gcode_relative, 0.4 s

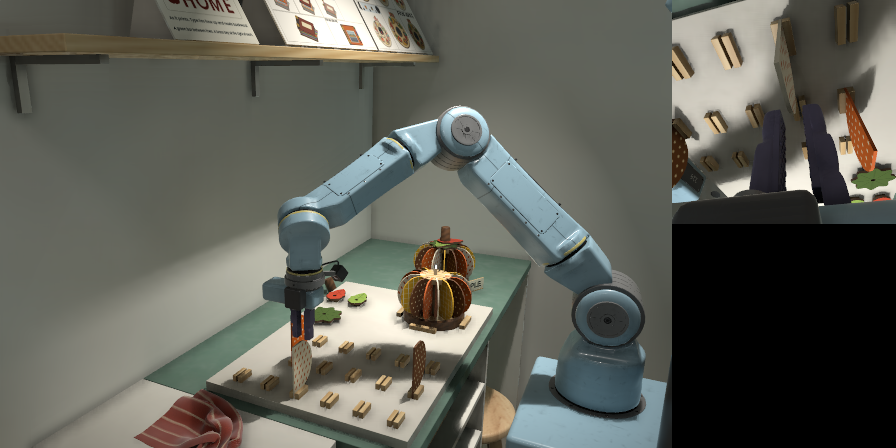R 527 277 133, 0 -1 -100, 100 -1 0, 13. Base. Camera 47 1084 581, 45 -86 -26, -89 -46 0

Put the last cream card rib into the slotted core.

G91 G1 X2.0 Y0.5 Z-22.4 A0.0 B0.0 C0.5 S13.0
